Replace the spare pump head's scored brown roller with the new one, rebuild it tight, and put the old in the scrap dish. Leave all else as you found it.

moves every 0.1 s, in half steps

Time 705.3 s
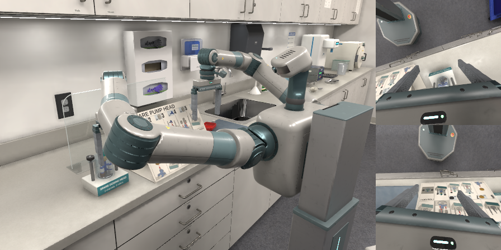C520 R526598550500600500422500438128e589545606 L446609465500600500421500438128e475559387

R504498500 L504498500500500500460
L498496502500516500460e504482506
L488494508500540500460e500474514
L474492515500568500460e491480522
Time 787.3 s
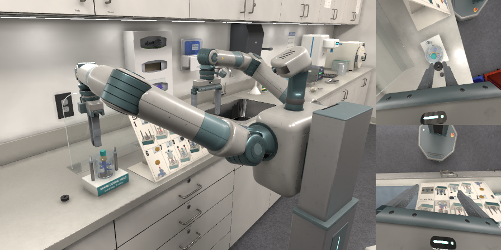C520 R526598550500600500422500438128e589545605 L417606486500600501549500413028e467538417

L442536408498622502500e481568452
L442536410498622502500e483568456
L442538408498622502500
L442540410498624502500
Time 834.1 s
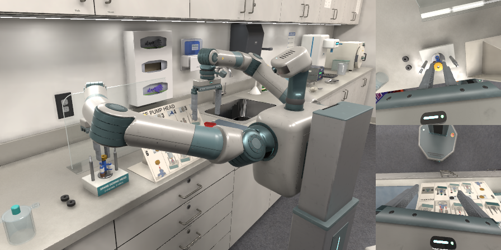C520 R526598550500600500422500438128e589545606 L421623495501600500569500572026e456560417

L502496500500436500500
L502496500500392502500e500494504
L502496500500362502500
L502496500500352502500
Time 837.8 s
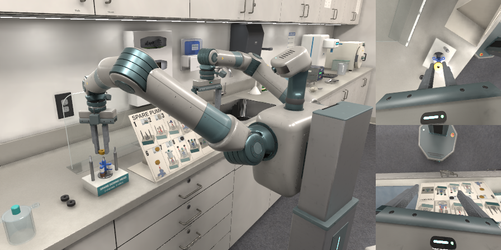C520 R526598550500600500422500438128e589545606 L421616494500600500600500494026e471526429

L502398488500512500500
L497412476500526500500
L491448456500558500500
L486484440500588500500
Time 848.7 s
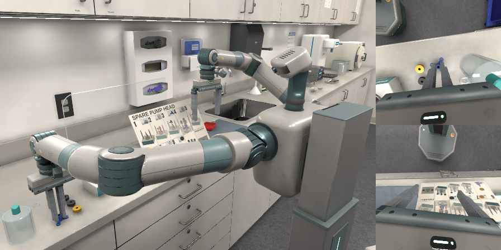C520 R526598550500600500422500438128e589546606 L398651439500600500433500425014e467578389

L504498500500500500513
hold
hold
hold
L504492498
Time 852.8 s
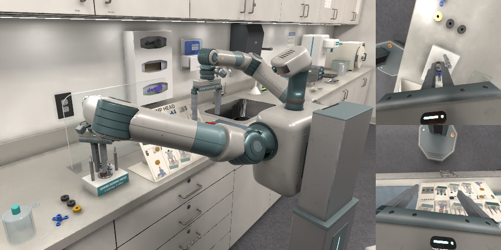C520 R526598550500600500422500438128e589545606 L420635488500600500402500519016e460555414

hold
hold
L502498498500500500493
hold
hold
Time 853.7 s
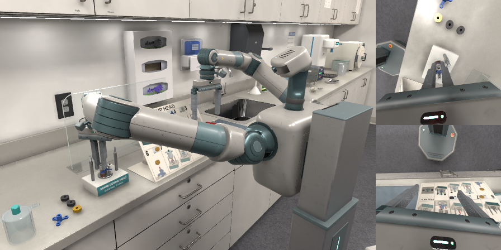C520 R526598550500600500422500438128e589545606 L420630488500600500402500519016e460554414

L504390500
L504384500
L500384498500498500500
L490400482498488500500
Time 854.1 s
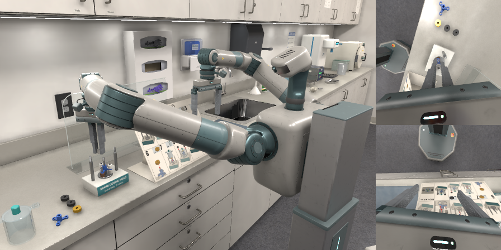C520 R526598550500600500422500438128e589545606 L420614488500600500402500519016e463547414

L473424461500474500500
L452476431500452500500
L434526408500434500500
L421566390498422500500
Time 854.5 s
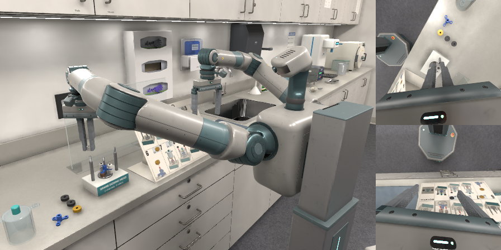C520 R526598550500600500422500438128e589545606 L412609478501600501400501493016e465546411

L415584382498416500500
L413590378498414500500
L415592380498412502500
L419596386498414502500
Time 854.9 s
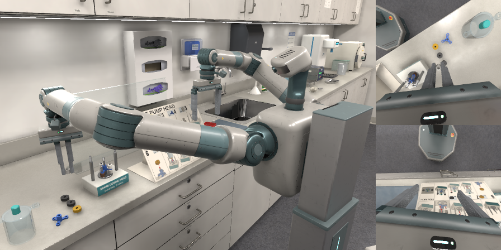C520 R526598550500600500422500438128e589545606 L398623460501600501414502449016e463556405

L429602398498422502500
L448612423498444502500
L467616451
L485608474
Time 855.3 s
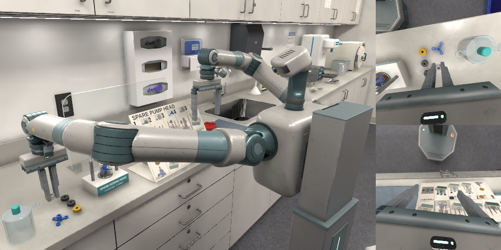C520 R526598550500600500422500438128e589545606 L390641448501600500433501426016e461566402

L496592488
L502568496
L504548498
L504526500
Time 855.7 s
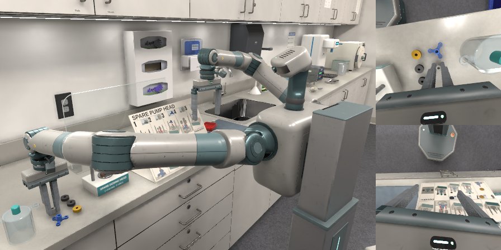C520 R526598550500600500422500438128e589545606 L389652447500600500433500425016e460572402

hold
hold
hold
L504498498500500500513
hold
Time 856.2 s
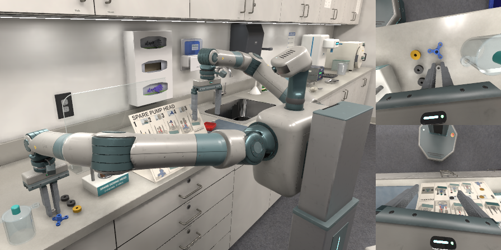C520 R526598550500600500422500438128e589545606 L389653448500600500433500425016e460572402

hold
hold
L504492500
L504466500
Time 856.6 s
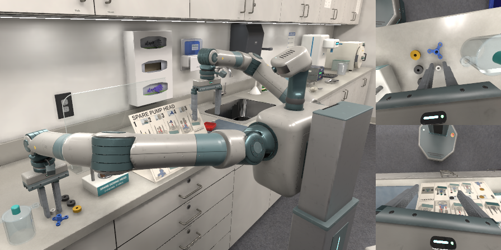C520 R526598550500600500422500438128e589545606 L389653447501600500433500425029e460572402

L504434500
L504402500
L508384502500498500500
L516378514500492500500
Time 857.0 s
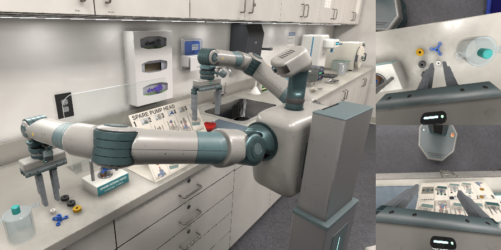C520 R526598550500600500422500438128e589545606 L389639448500600500434500425029e461568402

L531382531500482500500
L552392563500462500500
L574406590500444500500
L591414610500430500500
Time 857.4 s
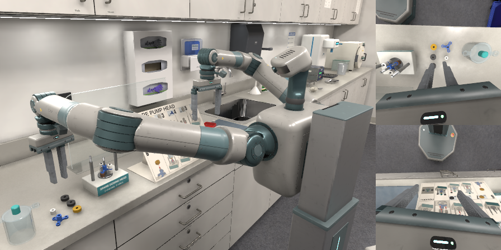C520 R526598550500600500422500438128e589545606 L396623457500600500451500413029e463558404

L599420619500424500500
L601424623500422498500e522402557
L603426627502422498500
L603426627502422498500
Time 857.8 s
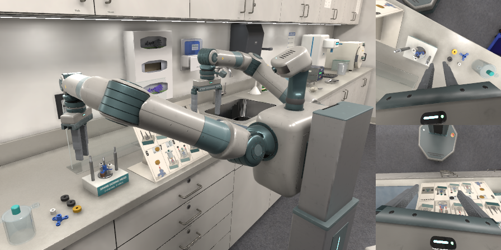C520 R526598550500600500422500438128e589545606 L412611477499600500490500400029e467543411

L601432625502422498500
L591464614502430500500
L577502594502442500500
L554538563502460498500
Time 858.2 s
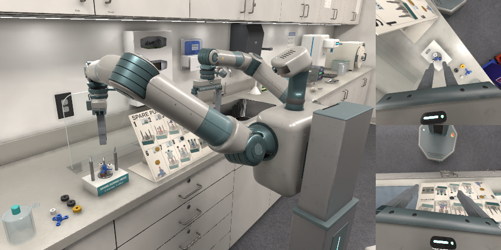C520 R527598550500600500422500438128e589545606 L425606494499600499527499404029e471529422

L529552533
L512544512
hold
hold
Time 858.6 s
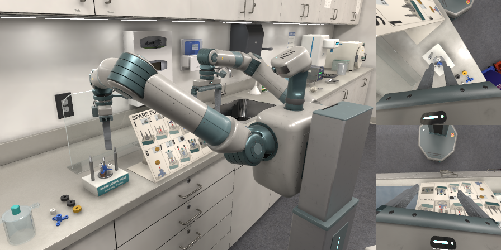C520 R526598550500600500422500438128e588545605 L427612496500600500533500406029e470530424

hold
hold
hold
L504520500
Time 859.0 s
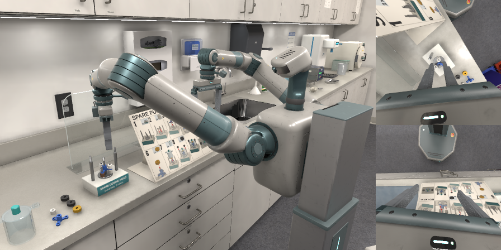C520 R526598550500600500422500438128e589545606 L427612496500600500533500406029e470530424

L504546500
L504574500
L504590502500500502500
L502590500
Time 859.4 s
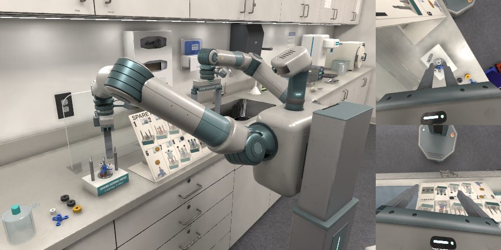C520 R526598550500600500422500438128e589545606 L427624497500600500533500406029e468533425

L504580500
L504558498
L504540498
hold
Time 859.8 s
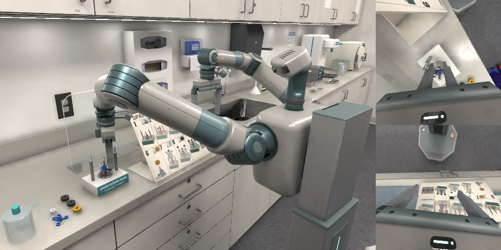C520 R526598550500600500422500438128e589545606 L427634497500600500533500406029e465537425

L504508500500500500482
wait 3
L502498500500500500493
hold
hold
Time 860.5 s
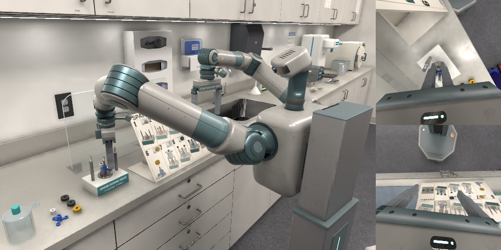C520 R526598550500600500422500438128e589545606 L427634497500600500533500406016e465537426

hold
hold
L502500500
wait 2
L502470500
L502438500
L504406500
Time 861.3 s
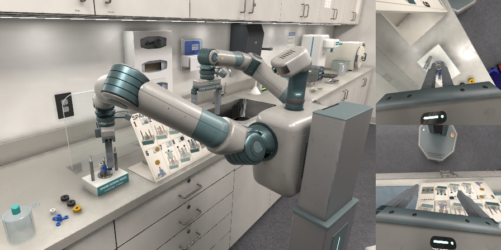C520 R526598550500600500422500438128e589545606 L427632497500600500533500406016e465536425

L504388500
L504382500
L502382500
L494388496500504500500
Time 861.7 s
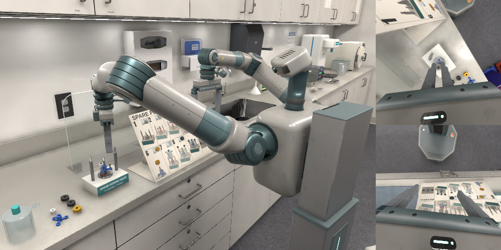C520 R526598550500600500422500438128e589545606 L427614497500600500533500406016e470531424

L480400489500510500500
L447440473500536500500
L413484456500562500500
L382530441498584500500
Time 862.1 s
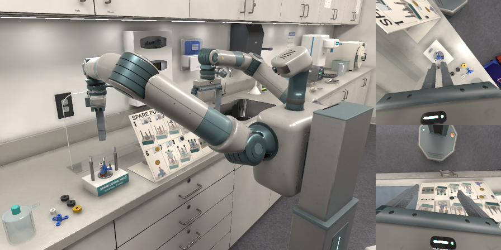C520 R527598550500600500422500438128e589545605 L421603494500600501518501402016e470531424

L364558434498594502500
L358570432498598502500
L360574430500598502500
L370580435500594502500
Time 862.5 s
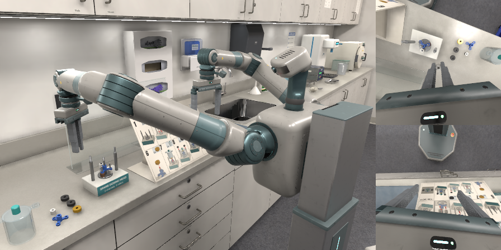C520 R526598550500600500422500438128e589545606 L399612484501600500468501405016e461543425

L384590441500586504500
L417604456500560504500
L447616471500534504500
L476624485
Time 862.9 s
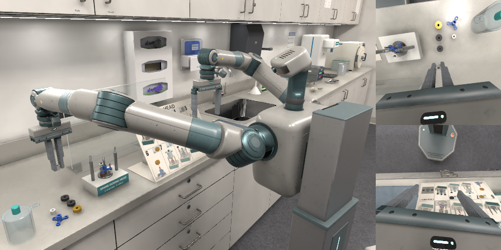C520 R526598550500600500422500438128e589545606 L384625477501600501436501423016e454555429

L492626494
L500612498500502502500
L504596500
L504570500
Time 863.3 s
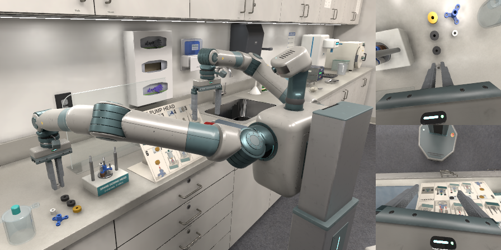C520 R526598550500600500422500438128e589545606 L382645475500600500434500425016e452562429

L504548500
hold
L504510500
hold
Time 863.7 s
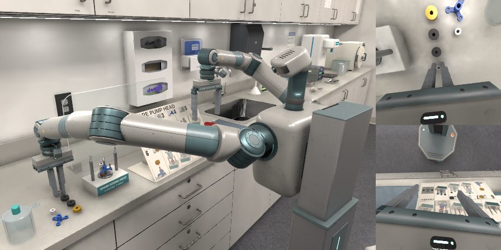C520 R526598550500600500422500438128e589545606 L382653475500600500433500425016e451565429

hold
hold
L504500498500500500513
hold
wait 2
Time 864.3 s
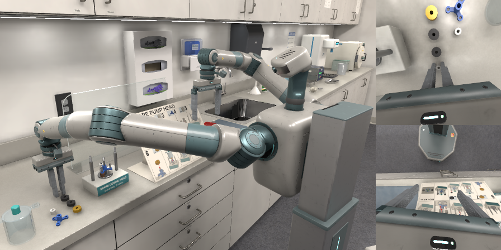C520 R526598550500600500422500438128e589545606 L382653475500600500433500425019e451565429

hold
hold
L504478500
L504448500
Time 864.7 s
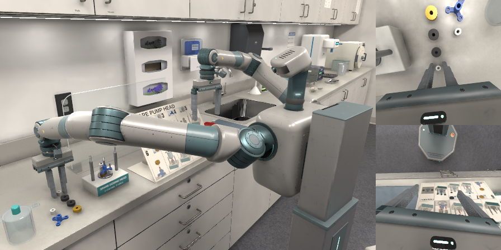C520 R526598550500600500422500438128e589545606 L382652475500600500433500425029e451565429

L504416500
L504392500e510456512
L508380502
L512376506
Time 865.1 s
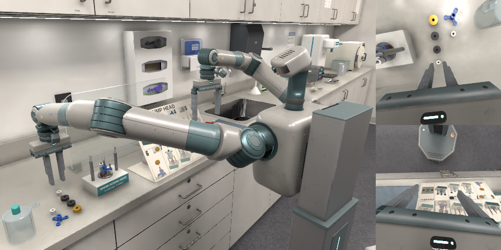C520 R526598550500600500422500438128e589545606 L382639475500600501433500425029e453559428

L533380519500500500497
L557386536500500500497
L585394554
L608398567498498500500
